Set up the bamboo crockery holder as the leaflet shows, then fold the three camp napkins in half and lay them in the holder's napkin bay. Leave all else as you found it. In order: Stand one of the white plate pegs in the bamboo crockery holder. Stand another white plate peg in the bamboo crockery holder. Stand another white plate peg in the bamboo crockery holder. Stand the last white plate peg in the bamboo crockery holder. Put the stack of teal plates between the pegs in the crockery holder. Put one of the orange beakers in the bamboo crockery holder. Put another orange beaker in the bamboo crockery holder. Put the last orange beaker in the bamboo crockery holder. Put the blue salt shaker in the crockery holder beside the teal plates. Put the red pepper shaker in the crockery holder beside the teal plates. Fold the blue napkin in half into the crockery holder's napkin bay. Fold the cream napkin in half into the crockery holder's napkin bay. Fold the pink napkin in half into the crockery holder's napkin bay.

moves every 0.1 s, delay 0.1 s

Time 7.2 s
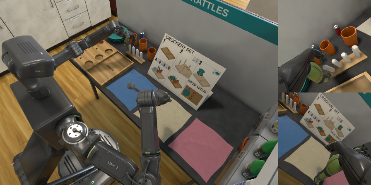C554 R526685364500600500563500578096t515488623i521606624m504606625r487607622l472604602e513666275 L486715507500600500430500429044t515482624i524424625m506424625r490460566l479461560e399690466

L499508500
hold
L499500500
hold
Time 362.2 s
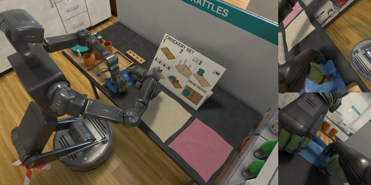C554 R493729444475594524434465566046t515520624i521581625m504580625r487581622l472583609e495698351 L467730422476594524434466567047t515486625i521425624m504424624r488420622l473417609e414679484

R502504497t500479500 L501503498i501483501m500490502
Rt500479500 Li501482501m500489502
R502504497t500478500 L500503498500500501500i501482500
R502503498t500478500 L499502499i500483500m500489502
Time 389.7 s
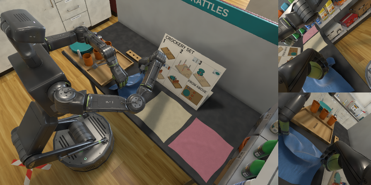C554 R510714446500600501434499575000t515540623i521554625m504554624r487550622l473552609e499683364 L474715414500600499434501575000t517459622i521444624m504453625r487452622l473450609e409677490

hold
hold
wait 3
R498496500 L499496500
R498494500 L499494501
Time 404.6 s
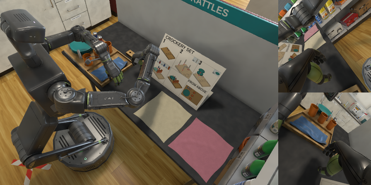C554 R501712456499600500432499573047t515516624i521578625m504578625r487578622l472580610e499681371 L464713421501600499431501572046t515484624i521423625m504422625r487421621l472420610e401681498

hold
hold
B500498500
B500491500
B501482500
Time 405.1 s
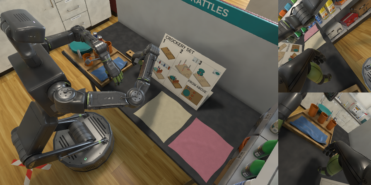C554 R501712455499600500432499573047t515516624i521578625m504578625r487578622l472580610e499681371 L464713421501600499431501572046t515484624i521423625m504422625r487421621l472420610e401681498

B501472500
R502500497 B502463499
B502455499
B502449499
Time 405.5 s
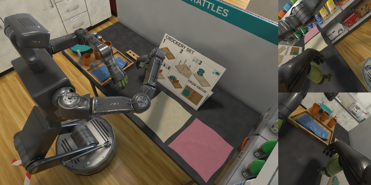C554 R512712444499600500432499573047t515516624i521578625m504578625r487578622l472580610e510681359 L475713410501600499431502572046t515484624i521423625m504422625r487421621l472420610e412681486

L500499499 B502444500
B503440500
B503438499
B503437499
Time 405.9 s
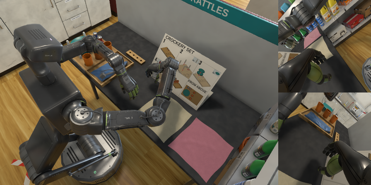C554 R530712425499600500432499573047t515516624i521578625m504578625r487578622l472580610e527681341 L493713391501600499431501573046t515484624i521423625m504422625r487421621l472420610e430681468

B503438499
B502441500
B502445500
B502451500
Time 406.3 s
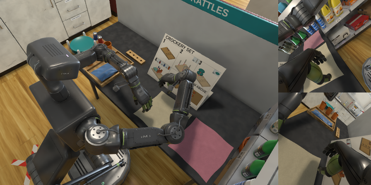C554 R548712406499600500432499573047t515516624i521578625m504578625r487578622l472580610e545681322 L511713372501600499431501573046t515484624i521423625m504422625r487421621l472420610e448681449

B502458499
B501466499
B501474500
B501484500
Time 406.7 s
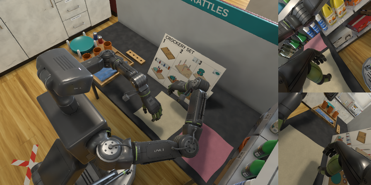C554 R558712396499600500432499573047t515516624i521578625m504578625r487578622l472580610e554681313 L521713362501600499431501573046t515484624i521423625m504422625r487421621l472420610e456681440

B501493500
hold
hold
hold
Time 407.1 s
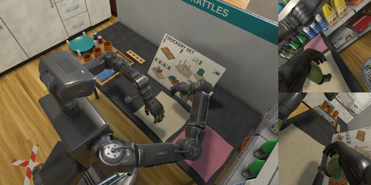C554 R559712395499600500432499573047t515516624i521578625m504578625r487578622l472580610e557681310 L522713361501600499431501573046t515484624i521423625m504422625r487421621l472420610e459681437

hold
hold
hold
hold
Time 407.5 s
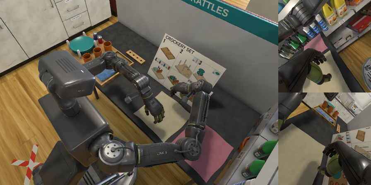C554 R560712394499600500432499573047t515516624i521578625m504578625r487578622l472580610e557681310 L523713360501600499431501573046t515484624i521423625m504422625r487421621l472420610e460681437

hold
R499501500 L499501500
R499503501 L499504500
R499506501 L500507500
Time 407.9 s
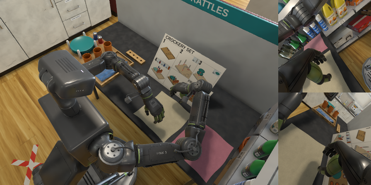C554 R560713394499600500432499573047t515516624i521578625m504578625r487578622l472580610e557682310 L523714360501600499431501573046t515484624i521423625m504422625r487421621l472420610e460682437

R499509502 L500509501
R499512503 L500511501
R499514503 L500514500
R500514503 L500515500
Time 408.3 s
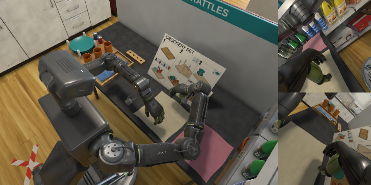C554 R560718395499600500432499573047t515516624i521578625m504578625r487578622l472580610e556684310 L523719360501600499431501573046t515484624i521423625m504422625r487421621l472420610e459685436

R500515503 L500515500
R499515503500499499500 L500515501
R499514502 L500515501501500500500
R499512501 L500513501
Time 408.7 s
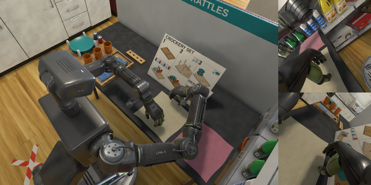C554 R560724396499600500431500573047t515516624i521578625m504578625r487578622l472580610e555686311 L524725361501600499431501573046t515484624i521423625m504422625r487421621l472420610e458688436

R499512501 L499511499
R499509501 L498509500
R499507500 L498507500
R499505500 L499505500
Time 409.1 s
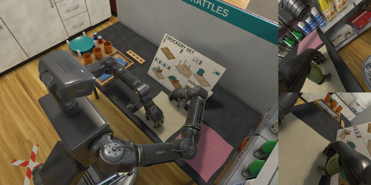C554 R560730397500600500431500573047t515516624i521578625m504578625r487578622l472580610e554689312 L524730361501600500431500573046t515484624i521423625m504422625r487421621l472420610e458691435

R498503500 L499504500
R498501500
hold
Li500499500
hold
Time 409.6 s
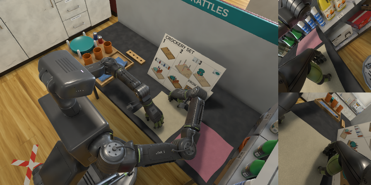C554 R560731397500600500431499573047t515516624i521578625m504578625r487578622l472580610e554690312 L524732361501600500431501573047t515484624i521422625m504422625r487421621l472420610e457692435

hold
R499501500 L499501500
R499503500501500500500m501500500 L499503500i501499500
R499504500
L499503501500500500500m500499500
Rm500501500
Rt499500500
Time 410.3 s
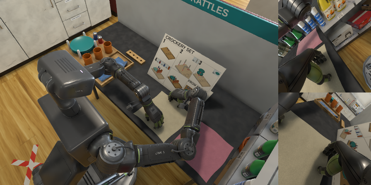C554 R560731397500600501432499573047t516516624i521578625m504577625r487578622l472580610e554690312 L524732361501600500431501573047t515484624i521422625m504422625r487421621l472420610e457692435

R499503499 Li500499501
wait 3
R499503500499500500500 L499503500500500500500
Lt499500501
Li500498500
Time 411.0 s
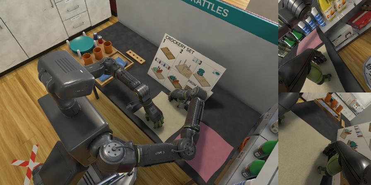C554 R560731397500600500432500573047t515516624i521578625m504577625r487578622l472580610e554690312 L524732360502600499431502573047t515484624i521423626m504422625r487421621l472420610e457692435

hold
Rt498500500m499501501 L499503501
hold
Rm499502501 Li500501500
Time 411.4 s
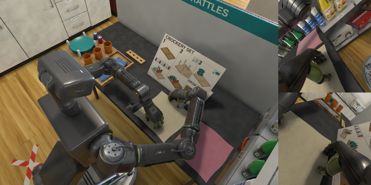C554 R560731397500600501432499573047t515516624i521578625m504577625r487578622l472580610e554690312 L524732360501600499431501573047t515484625i521422626m504422625r487421621l472420610e457692435

Rm500502501
hold
Rt499500501
Lt500500499
hold
Rm500502501 Li500501499
L499503501500500501500
R499504500499500499500t498500500 L499502501501500501500
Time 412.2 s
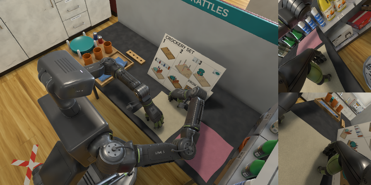C554 R560731397500600500432500573047t515516625i521578625m504577625r487578622l472580610e554690312 L524732360501600499431501573048t515484624i521422625m504422625r487421621l472420610e457692435

Lm500501500
Rt498500499
Lt500499501
Rm500503501 Lm500501501
Li499502501
Rt501500500 Li499501500
R500503499499500500500 L499503501
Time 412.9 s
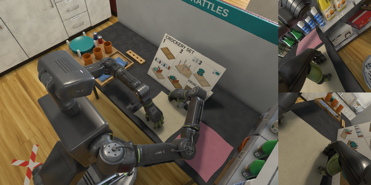C554 R560731397501600501432500573046t514516624i521578625m504577625r487578622l472580610e554690312 L524732360501600500432501573047t515484625i521423625m504422625r487421621l472420610e457692435

Li500499500
Rt501499500m499503502
Rt502499500m499503502
hold
Rt501505500i500495500m500497501r500495500l500497499 Lt500494500i500505500m500506500r500505500l500503500
Rt500505500m500495500
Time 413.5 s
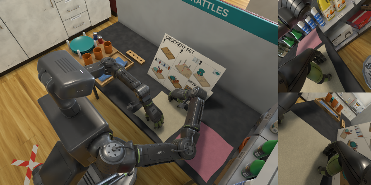C554 R560731397500600501431500573047t516516624i521578625m504577625r487578622l472580610e554690312 L524732360501600500432501573047t515484625i521422625m504422626r487421621l472420610e457692435

Ri500495500m500495500r500495500l500496500 Li500505500r500505500l500503500
Rt499504500i500495500m500495500r500495500l500494500 Lt500497499i500505500m500500499r500505500l500503500
Ri500495500m500499500r500495500 Lt500499499i500505500r500505500l500503500
Rt499504500i500495500r500495500l500495500 Li500505500r500505500l500504500
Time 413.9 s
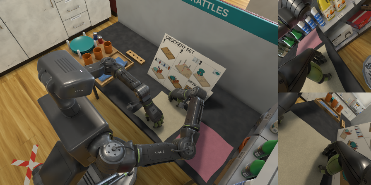C554 R560731397500600501431500573038t515521624i521571625m504575625r487571622l472573609e554690312 L524732361501600500432501573042t515482625i521428625m504424625r487428622l472424610e457692435

Rt500504500i500495500r500495500l500495500 Li500506500r500505500l500504500
Rt500505500i500494500r500495500l500495500 L498503501r500505500l500504500
Rt500505500i500498500r500495500l501495500 Li500501499r500502500l500503500
Rt500505500r500494500l501495500 Lt500495500i500504499m500501500r500499500l500502500
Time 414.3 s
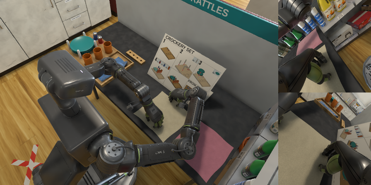C554 R560731397500600501432499573033t515525624i521570626m504575625r487565622l472567609e554690312 L524732360501600499432502573041t515482624i521430626m504423625r488435622l472429610e457692435

R500504498t500505500i500499499m500501500r500494500l500495500 Lt500490499i500506499m500502500
Rt500505500r500494500l500495500 Lt501488499i500508499m500503500
Rt500506500r500494500l500495500 Lm500503500l500502500
Rr500494500l500495500 Lt500493499i500510499m500504500r500502500l500503500
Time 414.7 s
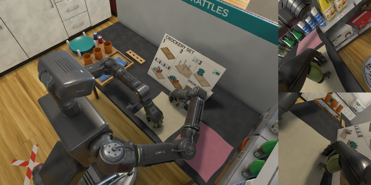C554 R560731397500600500432500573029t515528625i521569625m504576625r487558622l472561609e554690312 L524732360501600499431502573030t516472623i520431626m504425625r487433622l472430610e457692435

R499504500500500500500t500506500r500494500l500495500 Li500510498r500503500l500504500
R498504500t500507499r500494500l500495500 Lt500496499i500510498m500503500r500504500l500504500
Rt500506499i500498500m500499500r500514500l500512500 Lt500497499i500509498m500503500r500504500
Rt500510497i500495499m500497499r500515500l500513500 Li500508499l501502500
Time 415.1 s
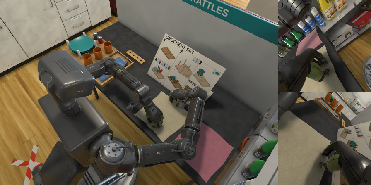C554 R560731397501600500432500573027t515531625i521569625m504576625r487551622l472555609e554690312 L524732360501600499432502573020t516467622i520436625m504429625r487436622l472435610e457692435

Rt501514496i500494499m500496499 Lt500498500m500502500r500502500l501502500
Rr500504499l501503500 Lt500498500i500507499m500502500
Lt499503502i500499500m500504500r500505500l500506500
Ri500498500m500499500r500499500l500499500 Lt499502502
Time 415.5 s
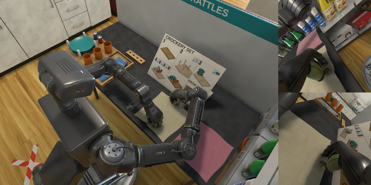C554 R560731397501600500432500573011t516541623i521562624m504572624r487566622l472568609e554690312 L525732360501600499432502573015t516465622i521438626m504432625r488439622l473437610e457692435

Rm500500501 Lt499501502m500504501r500505500l500506500
Rl500499500 Lt500498501m500504501r500505500l500506500
R499499500t499495503i500500502m500498502r500495500l500495500 L499499500500500500500t500497500m500505500r500505500l500506500
Rr500494500l500495500 Lt500496500m500506500r500505500l500506499
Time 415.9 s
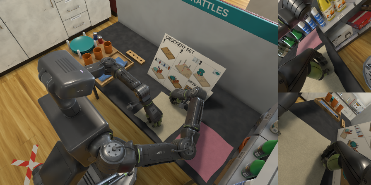C554 R560731397500600501432500573005t516544621i521560624m504569624r487565622l472567609e554690312 L524732360501600499431502573015t515466624i521435626m504436626r487445622l472445610e457692435

Rt499497502i500499501m500497501r500494500l500495500 Lt500495500m500506500r500505500l500505499
Rt500502501i500496500m500495500r500494500l500494500 Lm500505500r500505500
Ri500495500m500495500r500494500l500494500 Lt500496500m500506499
Rt500504500i500495500m500495500r500494500l500494500 Lt500495500m500506499
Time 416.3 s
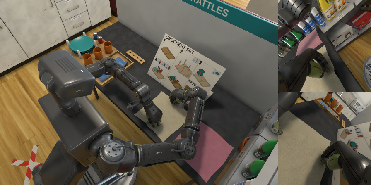C554 R560731397500600501432500573007t515541625i521557625m504567625r487557622l472560609e554690312 L524732360501600499431502573007t515461624i521436625m504443626r487452622l472451609e457692435

Rt500497501i500505500r500507500l500504500 Lt500505500m500493500r500489500l500494501
R499500499t500475499i500518500m500511500r500522500l500518500 Lt500522500i501488500m500481500r500476501l500476501
Rt500459497i500525500m500524499r500528500l501524501 L499498501t500530500i501475499m500469500r498467501l501471502
R500498498500499500500t501458495r501520500l500520500 L499497502500499500500t500530500i501471498r501477500l500473500
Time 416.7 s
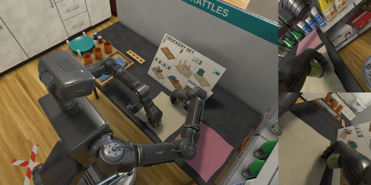C554 R560731397500600500432500573009t515539625i521561625m504565625r487563622l472563610e554690312 L524732360501600499432502573013t515465625i521435625m504438625r487442622l471443610e457692435

R500497498500498500500t501471495i500516500m500516500r501511499l501512499 L498496502t500520499i500486499r501488499l500483499
R499496499t500495499i500510500m500506500r500506499l501507499 L498496501501499500500t500508499i499499500r501492499l500490498
R498496500t499506503i500505500m500500501 L498497501t500501500i499505501
Rm500497501l500503500 L498498500500499500500i500504501
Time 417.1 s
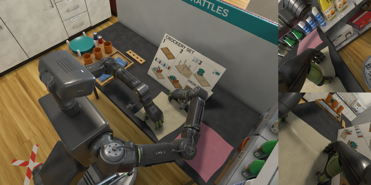C554 R560730396500600500430500572072t516500621i521586626m504589625r488585621l473585609e554690312 L524730361501600500431501572066t515494624i521412625m504415625r488417622l472413610e457691436

Rt499506502m500497500l500502500
Lt500499500
hold
hold
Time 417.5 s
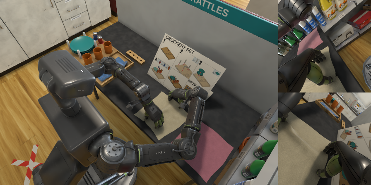C554 R560730396500600500430500572063t515508624i521586626m504585625r487586621l473588609e554689312 L524730361501600500430501571063t515492624i521415625m504415625r487414622l472412609e457691436

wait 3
L499500500501500501500
L499500500502500502500
L500500500502500503500
L500500499503500503500
